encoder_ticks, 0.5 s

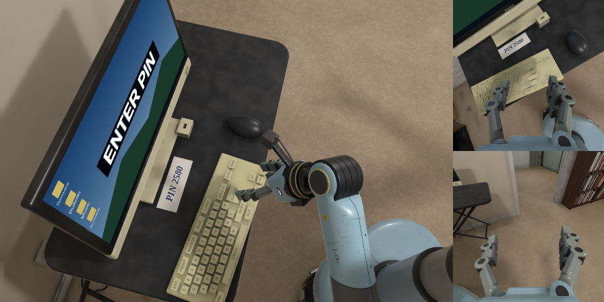R joints -28 62 105 -38 7 -90, 457 -418 159, 86 35 -38, 38 -92 2, 104. L joints -8 29 129 7 -90 -156, 405 385 146, 48 27 -83, 22 -96 -19, 71. Torso joints 452. Camera 198 608 922, 35 -25 -90, -52 -86 3
1732,2758,3246,1615,2129,1025,104,1958,2380,3514,2128,1019,273,71,452

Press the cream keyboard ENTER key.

1731,2759,3246,1615,2128,1025,104,1958,2381,3533,2130,995,275,104,452
